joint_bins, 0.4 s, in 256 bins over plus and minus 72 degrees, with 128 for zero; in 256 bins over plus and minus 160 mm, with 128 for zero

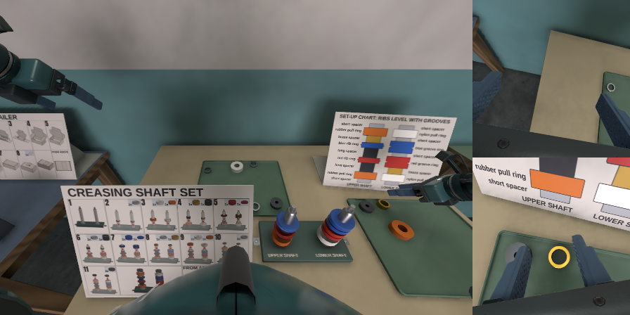R joints 60 93 -81 87 -62 39 -44, 445 -548 923, 55 21 -81, 37 -93 1, 48. L joints 129 77 -104 105 -93 77 27, 502 409 1197, 62 0 -79, 0 -100 0, 110. Torso joints 425. Base. Head 0 41. Camera 113 0 1361, 75 0 -66, 0 -100 0

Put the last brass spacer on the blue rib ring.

127 128 127 128 129 125 129 112 128 128 128 128 128 128 128 255 128 128 128 128 128 128
